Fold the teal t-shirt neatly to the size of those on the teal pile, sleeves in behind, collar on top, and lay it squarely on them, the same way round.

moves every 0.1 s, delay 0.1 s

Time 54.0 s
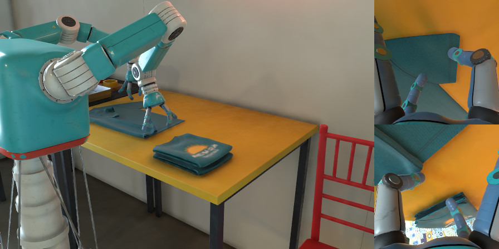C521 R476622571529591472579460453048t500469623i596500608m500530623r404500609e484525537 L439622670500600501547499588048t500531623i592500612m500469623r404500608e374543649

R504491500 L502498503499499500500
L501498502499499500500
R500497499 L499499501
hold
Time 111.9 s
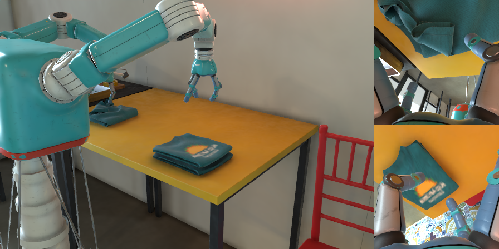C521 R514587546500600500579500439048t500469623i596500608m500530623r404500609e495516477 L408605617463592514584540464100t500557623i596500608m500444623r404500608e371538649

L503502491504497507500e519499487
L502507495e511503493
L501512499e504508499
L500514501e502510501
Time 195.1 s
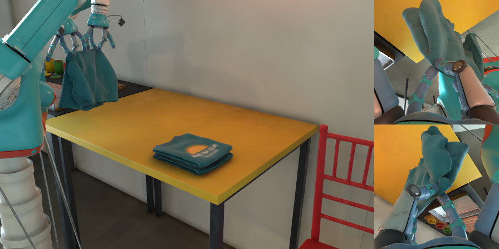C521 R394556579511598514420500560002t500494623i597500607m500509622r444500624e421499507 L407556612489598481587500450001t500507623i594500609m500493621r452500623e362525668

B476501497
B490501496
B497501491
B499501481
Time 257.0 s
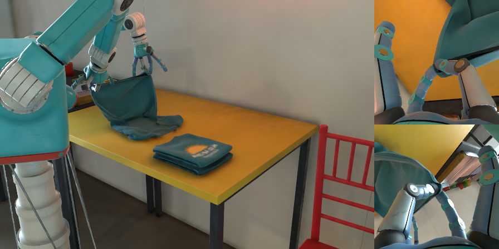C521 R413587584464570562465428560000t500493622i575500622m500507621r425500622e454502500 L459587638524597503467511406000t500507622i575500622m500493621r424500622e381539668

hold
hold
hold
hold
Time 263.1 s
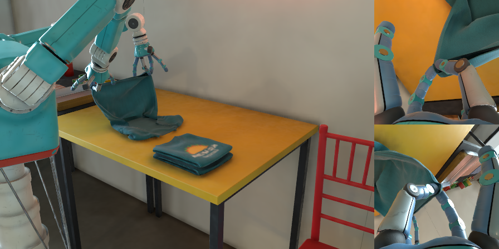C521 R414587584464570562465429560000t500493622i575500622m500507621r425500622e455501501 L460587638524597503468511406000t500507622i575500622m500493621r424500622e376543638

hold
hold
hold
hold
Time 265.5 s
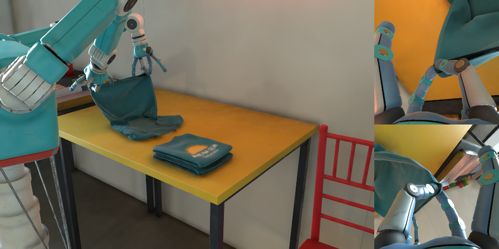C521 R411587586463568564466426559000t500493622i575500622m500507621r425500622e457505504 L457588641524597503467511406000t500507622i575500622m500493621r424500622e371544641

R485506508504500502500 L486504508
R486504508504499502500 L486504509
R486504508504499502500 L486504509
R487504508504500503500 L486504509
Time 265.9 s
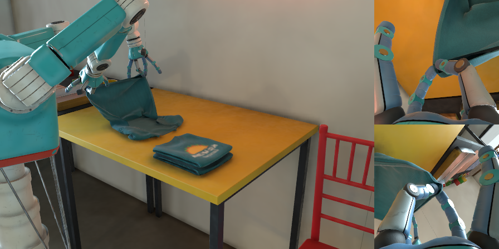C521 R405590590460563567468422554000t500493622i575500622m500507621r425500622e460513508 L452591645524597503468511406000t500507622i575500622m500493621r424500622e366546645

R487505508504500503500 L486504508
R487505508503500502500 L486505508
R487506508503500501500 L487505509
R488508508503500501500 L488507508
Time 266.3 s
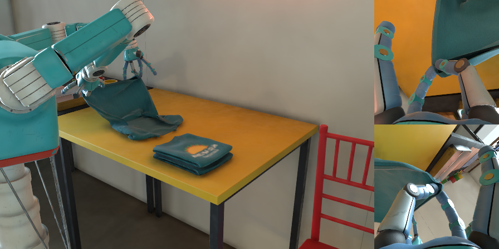C521 R400593594458558570470419550000t500493622i575500622m500507621r425500622e462521513 L446593649524597503467511406000t500507622i575500622m500493621r424500622e360547648

R489508508502500502500 L489508508499500501500
R489508507502500502500 L489508508
R488508507502500501500 L488508508
R489508508502500501500 L488508507
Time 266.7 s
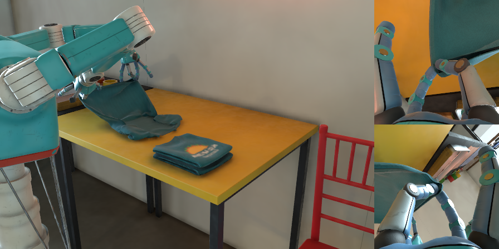C521 R396597598457555572472417548000t500493622i575500622m500507621r425500622e462529517 L442597653523597502467510406000t500507622i575500622m500493621r424500622e356549650

R489509508502500501500e495515511 L489508508499500501500
R489509508502500501500 L489509508
R489509507502500501500 L488508508499500501500
R489508507502500501500 L488508508
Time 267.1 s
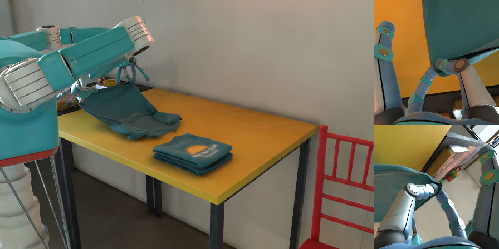C521 R392601602457553573473415545000t500494622i575500622m500507621r425500622e460534521 L438601656522597501467509406000t500507622i575500622m500493621r424500622e353550651

R489508507502500501500 L489508508499500501500
R489508508502500501500 L489508507
R490507507502500501500 L490508507
R491504506 L491509506499500500500
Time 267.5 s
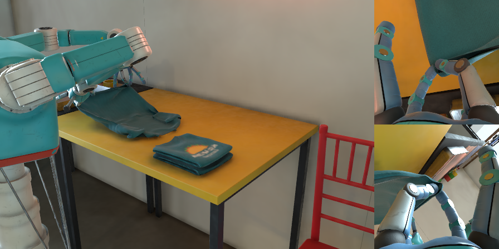C521 R387605606456550575474413543000t500494622i575500622m500507621r425500622e458543525 L433606660521598500467507406000t500507622i575500622m500493621r424500622e349553653

R492504504501500501500 L492509505499500501500
R493503505 L492509505
R492504505501500501500 L493509505
R492504505 L492509505499501501500
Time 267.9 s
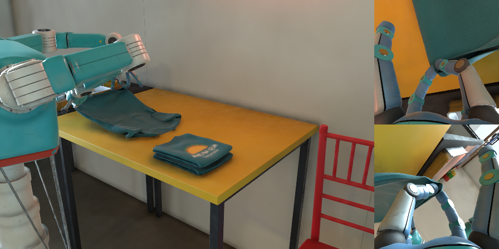C521 R384607608455548575475413542000t500494622i575500622m500507621r425500622e457546527 L430610662520598499467506406000t500507622i575500622m500493621r424500622e347554653

R492504504502500501500 L492509505
R493503505 L492509505
R493504505 L492509505
R491503505501500501500 L492509505499500501500
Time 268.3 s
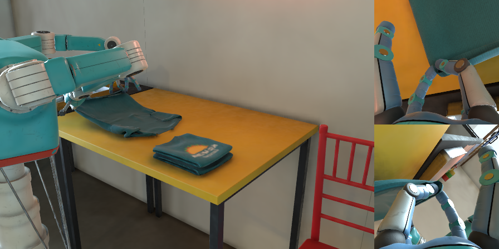C521 R381610611455546576476411540000t500494622i575500622m500507621r425500622e454552529 L427615665519598498466505406000t500507622i575500622m500493621r424500622e345557654

R492504505 L492510505
R493504505501500501500 L493510505
R492504505 L492509506
R492503504502500500500 L492508505499500501500
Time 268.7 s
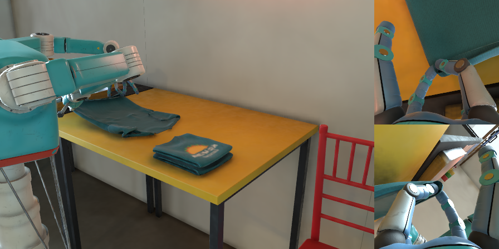C521 R378612613454545577477411539000t500494622i575500622m500507621r425500622e452556531 L424620668518598497466503406000t500507622i575500622m500493621r424500622e343559654

R495501502 L495504503
L498501500500500500500
hold
R499499500
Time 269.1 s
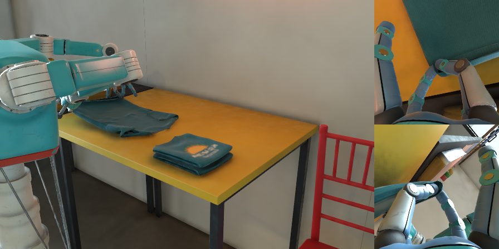C521 R376613614454544577477410537000t500494622i575500622m500507621r425500622e451558531 L422622669518598496466502406000t500507622i575500622m500493621r424500622e343560654

hold
hold
hold
hold
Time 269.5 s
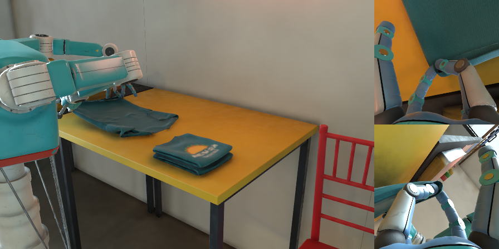C521 R376613615454544577477410537000t500494622i575500622m500507621r425500622e451558531 L422622669518598496466503406000t500507622i575500622m500493621r424500622e343560654

hold
Re501505499
Re504508497
R499499500e502511498 L499499500
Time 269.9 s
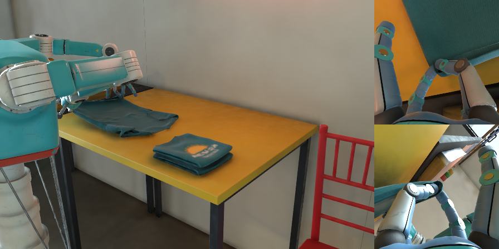C521 R376613615454544577477410537000t500494622i575500622m500507621r425500622e452560531 L422622669518598496466503406000t500507622i575500622m500493621r424500622e343560654

R497499501e500509499 L498499502
R495500502 L496500503
R494501503 L494502503501500501500
R493501503 L493503504
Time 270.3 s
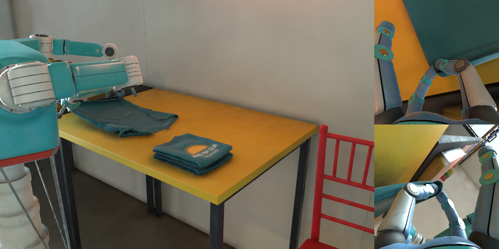C521 R375613615454544577477410537000t500494622i575500622m500507621r425500622e451562531 L421622670518598497466503406000t500507622i575500622m500493621r424500622e342560655

R493501503 L493503505
R493501504 L493503505
R492501504 L493502505
R492501504 L493502505501500501500
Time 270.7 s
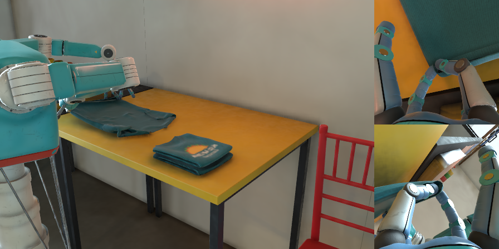C521 R372614617454544577477410537000t500494622i575500622m500507621r425500622e448564533 L419624672517599497466503406000t500507622i575500622m500493621r424500622e340561655

R493501504 L494502505
R493501503 L494502504
R495501503 L495501503
R496500502 L496501502
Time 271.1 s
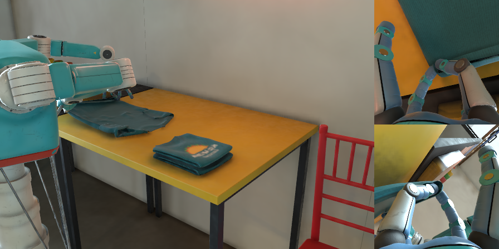C521 R370615619454544577477410537000t500494622i575500622m500507621r425500622e445565534 L416626675516599498466504406000t500507622i575500622m500493621r424500622e339561655

hold
hold
hold
Rt500506497
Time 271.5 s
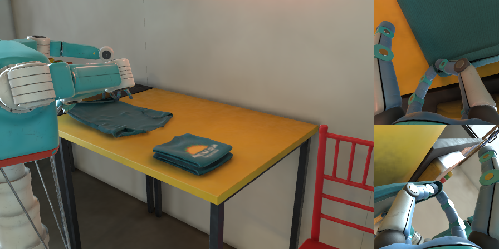C521 R369616620454544577477410537000t500494622i575500622m500507621r425500622e445565535 L416626675516599498466504406000t500507622i575500622m500493621r424500622e339561655

Rt500501498i505500498m500497497r495500498
R499499500t500488501i512500494m500510501r489500494
Rt500479502i515500491m500520502r485500491
Rt500479502i516500488m500521503r486500491
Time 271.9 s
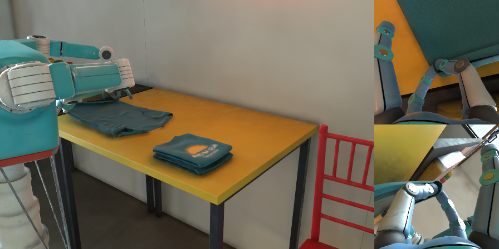C521 R369616620454544577477410537010t500488622i583500619m500511621r418500619e444565535 L416626675516599498466504406000t500507622i575500622m500493621r424500622e339561655

R499498499t500487501i511500491r490500493
Rt500495500r493500494
Rm500503500
hold
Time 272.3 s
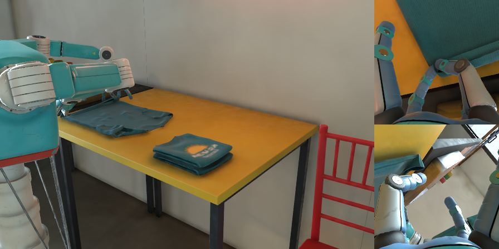C521 R369615620454544577477410537044t500471623i595500609m500528624r406500610e444565535 L416626675516599498466504406000t500507622i575500622m500493621r424500622e339561655

R499499500
hold
R498499500e500506499
Re500508499
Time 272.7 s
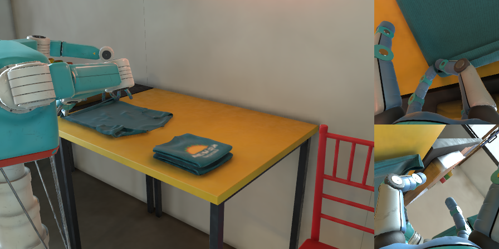C521 R369616620454544577477410537045t500471623i596500608m500529623r404500608e444565535 L416626675516599498466504406000t500507622i575500622m500493621r424500622e339561655

R499499501
R498499501
hold
R498498500e500505499
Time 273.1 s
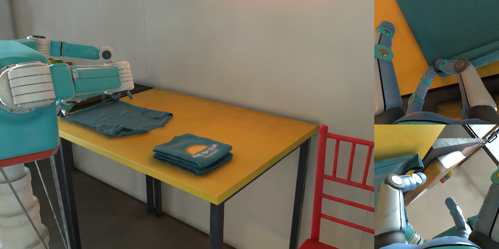C521 R368616620454544577477410537045t500471623i596500608m500529623r404500608e444567535 L416626675516599498466504406000t500507622i575500622m500493621r424500622e339561655

Re500507499
R499499500
hold
hold
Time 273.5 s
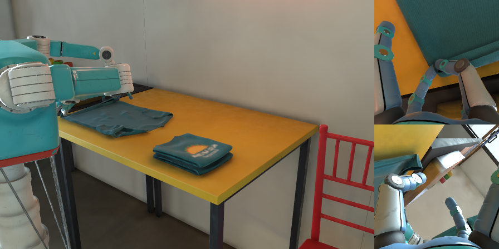C521 R368616621454544577477410537045t500471623i596500608m500529623r404500608e444568534 L416626675516599498466504406000t500507622i575500622m500493621r424500622e339561655

R508493494499498500500t500497500m500503500
R517487488498497499500t500489500m500511500 L499498500t500500499i505500498m500502498r496500498
R522484486497496498500t500481500m500519500 Lt500514501i512500494m500488501r488500493
R521484486497495498500t500476500m500525500 Lt500522501i519500488m500477502r485500491
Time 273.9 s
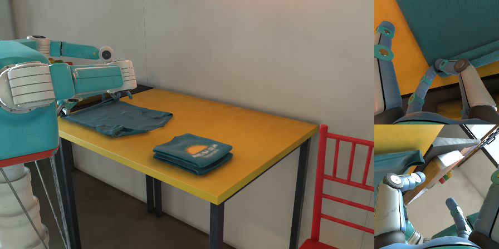C521 R373613617452546575476411538057t500464623i596500608m500535624r404500608e450561532 L416626675516599498466504406001t500508622i578500621m500493621r423500621e339561655

R521484487497495498500 Lt500522502m500476503r486500491
R521485487498495497500 L499499500i510500492r489500492
R521489490498494494500 Lt500506500
R521493493499492492500 L499498500
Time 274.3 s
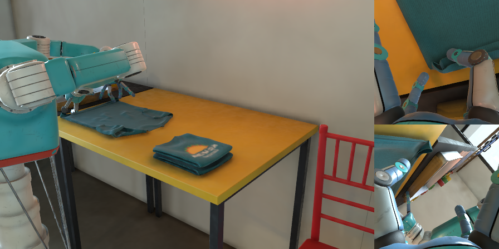C521 R382607612449550570469413540099t500444623i596500608m500556624r404500608e455546528 L416626675516599498466504406047t500531623i594500610m500470623r406500611e339561655

R522493495499491490500 L498497500
R522494495499491490500 Lr497500498
R522494495499491490500 L498497500r497500497
R522494495499491490500 L498497500r497500497
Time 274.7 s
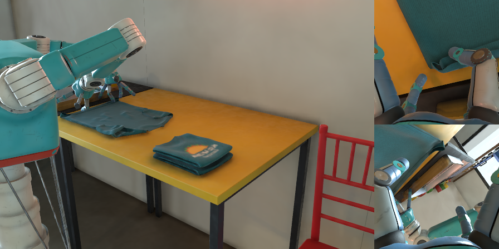C521 R390605609448558563455419537100t500443623i596500608m500557624r404500608e454534526 L416626675516599498466504406050t500532623i596500609m500468623r407500611e338561655

R522494495499492489500 L498496501
R521494495499492489500 L499496500r495500495
R522494495499491490500 L499494500
R522494495499491490500 L499491500r493500494
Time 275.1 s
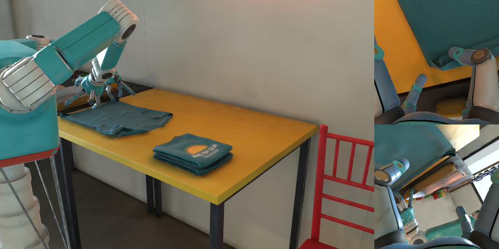C521 R401603606450568554437429531100t500443623i596500608m500557624r404500608e448519525 L415625676516599498466504406050t500532623i596500609m500468623r408500613e338560655

R521494494500491490500 L499489500r493500493
R521494494500492490500 L499489499
R522494495499492489500 L499489499r493500493
R522494495499491489500 L499489500r493500493
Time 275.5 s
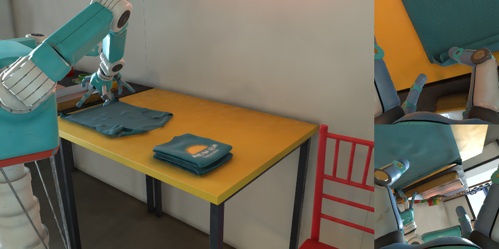C521 R411601603454575547424439522100t500443623i596500608m500557624r404500608e444513523 L415621676516599498466504406050t500532623i596500609m500468623r407500611e338559656

R521494495499491490500 L499489500r493500492
R521495495499491490500 L499489499500499501500
R519498496499490490500 L501491497500496501500
R517502497499489491500 L502493496499493501500r498500498
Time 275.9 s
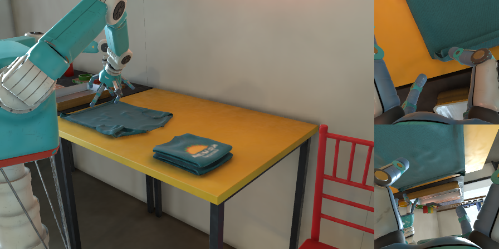C521 R421599601460583539413452512100t500443623i596500608m500557624r404500608e442510523 L415617676515599498468503405050t500532623i596500609m500468623r403500608e338557656

R517504498499488491500 L502494495498492501500r499500499
R517505498499487491500 L501495496498492502500
R516504497499487491500e503507503 L501495495498491502500r499500499
R516504497499488492500e507509502 L501494495498491501500r499500499
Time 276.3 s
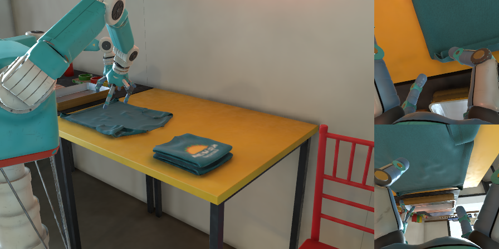C521 R427601600464588532407463498100t500443623i596500608m500557624r404500608e441511524 L416616674513599498477501403050t500532623i596500609m500468623r404500608e339556655

R517504498499488492500e508510502 L502494495498491501500
R517504498499488491500e506509502 L502494496498492502500r499500499
R516504498499487491500e504508503 L501495496498492502500
R516504497499487491500e504508503 L501495496498491502500
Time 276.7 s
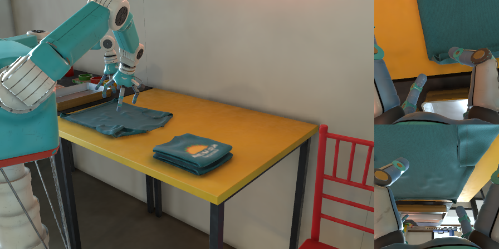C521 R436604598471593523405476479100t500443623i596500608m500557624r404500608e445516525 L417614672511599496492497400050t500532623i596500609m500468623r404500609e341555655

R516504497499488491500e506509502 L501494496498491502500
R516505497499488491500 L501495495498491501500
R517504498499488491500 L502494495498491501500
R516504498499487491500 L501494496498492502500
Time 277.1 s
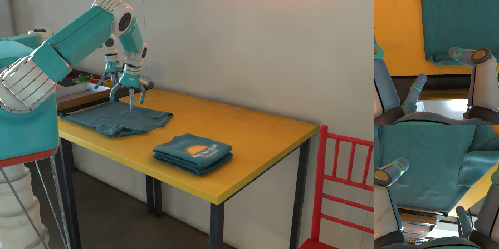C521 R442606597478596517408485464100t500443623i596500608m500557624r404500608e446518525 L417612671509599495504495400050t500532623i596500609m500468623r404500609e342555655

R516504498499487491500e505509502 L501494496498492502500
R516505497498488492500 L501495496498492501500
R512507498498490494500 L501496497499495501500
R507510499498491495500
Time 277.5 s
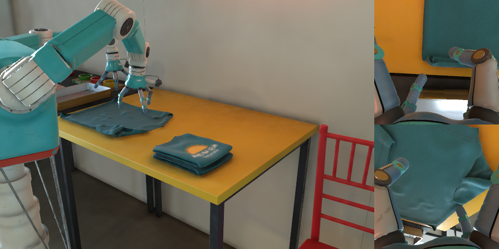C521 R451609596489599510416496446100t500443623i596500608m500557624r404500608e447523527 L418610669507599493517492402050t500532623i596500609m500468623r404500609e344554654

R505511499498492496500
R506511499498492497500 L499499500
R506511499498492497500e504514503
R506512499498492496500e504514502
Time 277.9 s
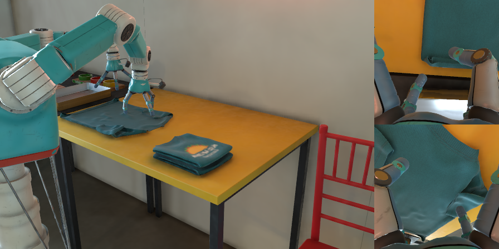C521 R453614595493600506422498437100t500443623i596500608m500557624r404500608e447526528 L418610669507600493518492402050t500532623i596500609m500468623r404500609e344554654

R505511499498492496500
R505511500498492497500
R505511500498492497500
R505511499498493497500
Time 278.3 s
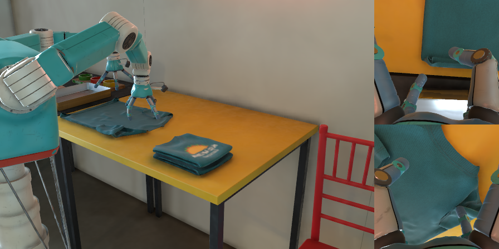C521 R456620595497600501431499427100t500443623i596500608m500557624r404500608e448533531 L418610669507600493518492402050t500532623i596500609m500468623r404500609e344554654

R503506499499496497500
Re503504499
hold
hold
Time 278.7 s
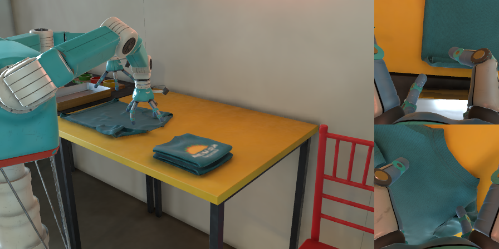C521 R457623595500600500435500424100t500443623i596500608m500557624r404500608e448535531 L418610669507600493518492402050t500532623i596500609m500468623r404500609e344554654

R500501500 L496501493501505500500t500504500m500496500
R500504500 L493504487501511500500t500513500m500487500
R499505499500500501500 L492505484502513501500t500520500m500479500
R499505499 L492505485502513501500t500525500m500474500
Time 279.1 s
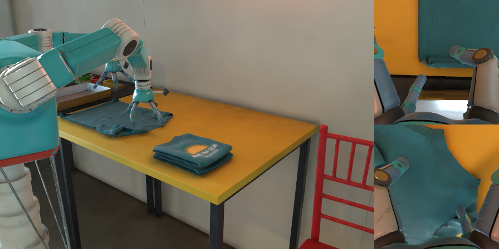C521 R457624595500600500435500424100t500443623i596500608m500557624r404500608e449537531 L416612666506600493508493401065t500540623i596500609m500461624r404500609e341554655

R500505499 L492505485502513501500t500526500m500472499
R500505500499500500500 L492505485502514501500t500522500m500478499
R499504500 L492505484502514501500t500513499
R499505499 L492505484501513501500
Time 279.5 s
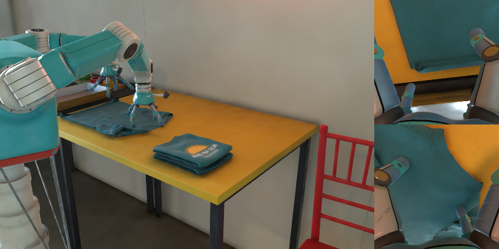C521 R457627595499600499435499424100t500443623i596500608m500557624r404500608e449540532 L413615660503600496488496401126t500571624i596500609m500431623r404500609e338554655

R500505499 L492505485501513501500
R500504499 L492505485502513501500
R501502499 L492505485502513501500
R502500497 L492505484501513501500
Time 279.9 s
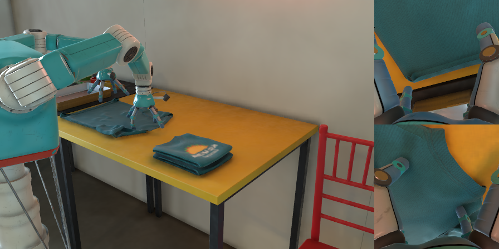C521 R458629595499600499435498424100t500443623i596500608m500557624r404500608e449541532 L409617653501600498468499405126t500573623i596500609m500428623r404500609e336555656

R504499496 L492505484501513501500e496499500
R504499496 L493505485502513501500e498498500
R504499497 L494506488501511500500
R503499496 L494507491500508500500
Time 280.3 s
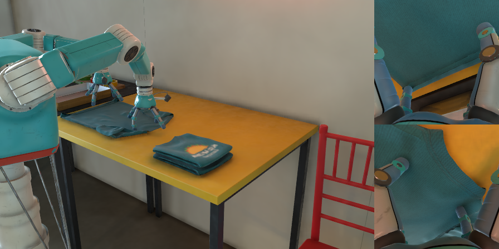C521 R459630593499600499435499424101t500443623i596500608m500557624r404500608e450540531 L406620647500600500451500413126t500573623i596500609m500428623r404500609e334555656

R503498496 L494507493500506500500
R503499496 L495507492500506500500
R503499497 L495507492500506500500
R503499497 L494508492500506500500
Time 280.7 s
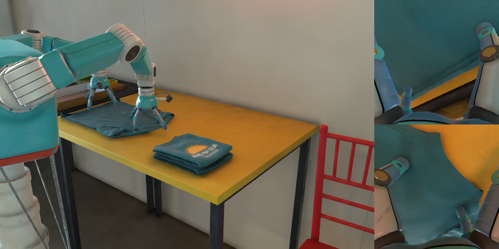C521 R461630592499600499435499424101t500443623i596500608m500557623r404500608e451540530 L403624644500600500443500418126t500573623i596500609m500428623r404500609e333556656

R504499496 L494508492500506500500
R504498496 L495507492500506500500
R504499496t500501500 L497503496
R504499496 L498500499
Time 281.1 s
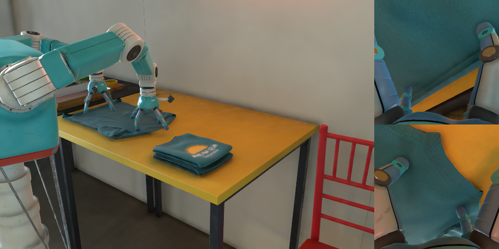C521 R462630591499600499435499424101t500443623i596500608m500557623r404500608e453539529 L401628641500600500436500423126t500573623i596500609m500428623r404500609e332557656

R504499495 L498499501
R505498495
R505498495 L498498501
R505499495 L498498501
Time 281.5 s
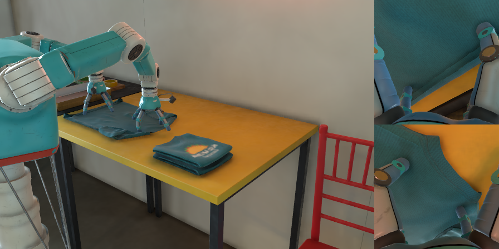C521 R464629589499600499435499424100t500444623i596500608m500557623r404500608e454538528 L401628641500600500436500423126t500573623i596500609m500428623r404500609e331557656

R504499496 L498498500
R505499496t500499500 L498499500
R505499495 L498499501
R505499495 L498498501
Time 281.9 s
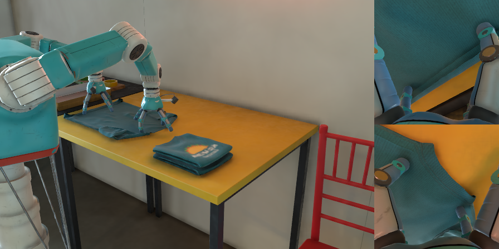C521 R467630587499600499435499424100t500444623i596500608m500557623r404500608e456538526 L400628642500600500436500423126t500573623i596500609m500428623r404500609e331557656

R505498495 L498498501
R504499495
R504499496 L498499500
R505499496 L498499501
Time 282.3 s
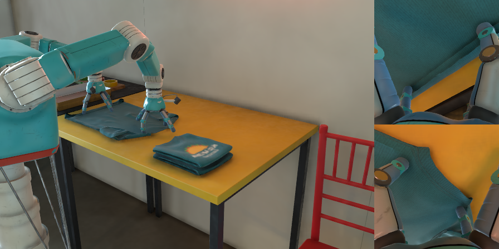C521 R469630585499600499435498424101t500443623i596500608m500557623r404500608e457537525 L400628642500600500436500423126t500573623i596500609m500428623r404500609e330557656

R505499495 L498498501
R504499495 L498498501
R502498497 L496498501
Rt500501500 L494499503
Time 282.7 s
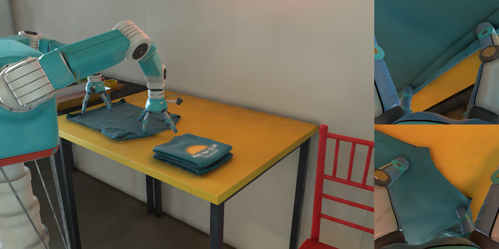C521 R471630584499600499435498424101t500443623i596500608m500557623r404500608e458537524 L399628643500600500436500423126t500573623i596500609m500428623r404500609e329557656

L494499504
L495499503
L494498503
L494498503
